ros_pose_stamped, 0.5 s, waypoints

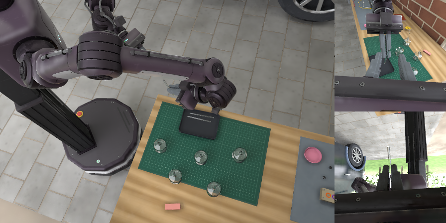R 410 -384 208, -43 70 -57, -82 -56 -6, 4. L 371 -313 281, 34 -86 -38, -93 -37 0, 32. Camera 258 -793 971, 12 41 -91, 89 -45 -9
right_pose: {position: {x: 0.4103, y: -0.3843, z: 0.2080}, orientation: {x: -0.791, y: 0.401, z: 0.394, w: 0.240}}
right_gripper: {position: 0.0039}
left_pose: {position: {x: 0.3711, y: -0.3135, z: 0.2813}, orientation: {x: 0.688, y: -0.465, z: 0.461, w: 0.313}}
left_gripper: {position: 0.0316}

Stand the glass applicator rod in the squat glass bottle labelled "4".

right_pose: {position: {x: 0.3939, y: -0.3676, z: 0.2230}, orientation: {x: -0.715, y: 0.381, z: 0.515, w: 0.278}}
right_gripper: {position: 0.0000}
left_pose: {position: {x: 0.3701, y: -0.3147, z: 0.2811}, orientation: {x: 0.688, y: -0.466, z: 0.461, w: 0.313}}
